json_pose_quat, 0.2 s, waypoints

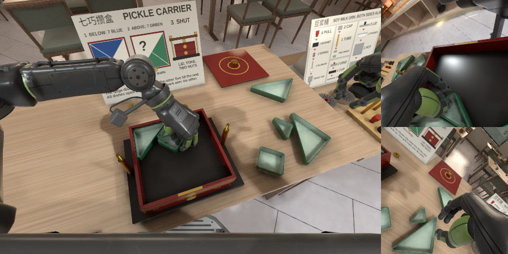R 370 -369 220, -1 -1 -100, 93 38 -1, 18, tips 15 30 125, 24 63 126, 7 63 125, -10 40 66, -21 39 60. L 328 25 81, 2 3 -100, 46 89 4, 2, tips 14 -37 124, 24 -54 125, 7 -54 126, -10 -43 56, -22 -42 51. Base. Head 0 55. Camera 93 -2 500, 57 0 -82, 0 -100 0
{"right": {"position": [0.370, -0.369, 0.220], "rotation": [0.002, -0.558, -0.830, 0.005], "gripper": 0.018, "thumb": [0.015, 0.030, 0.125], "index": [0.024, 0.063, 0.126], "middle": [0.007, 0.063, 0.125], "ring": [-0.010, 0.040, 0.066], "little": [-0.021, 0.039, 0.060]}, "left": {"position": [0.328, 0.025, 0.081], "rotation": [0.007, 0.237, 0.971, 0.019], "gripper": 0.002, "thumb": [0.014, -0.037, 0.124], "index": [0.024, -0.054, 0.125], "middle": [0.007, -0.054, 0.126], "ring": [-0.010, -0.043, 0.056], "little": [-0.022, -0.042, 0.051]}, "base": [0.000, 0.000, 0.000], "head": [0.000, 0.961]}

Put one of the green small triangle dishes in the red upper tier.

{"right": {"position": [0.369, -0.369, 0.220], "thumb": [0.015, 0.031, 0.125], "index": [0.024, 0.064, 0.126]}, "left": {"position": [0.328, 0.025, 0.080], "gripper": 0.012, "thumb": [0.014, -0.031, 0.124], "index": [0.024, -0.061, 0.125], "middle": [0.007, -0.061, 0.126], "ring": [-0.010, -0.043, 0.057], "little": [-0.021, -0.041, 0.052]}, "head": [-0.001, 0.954]}
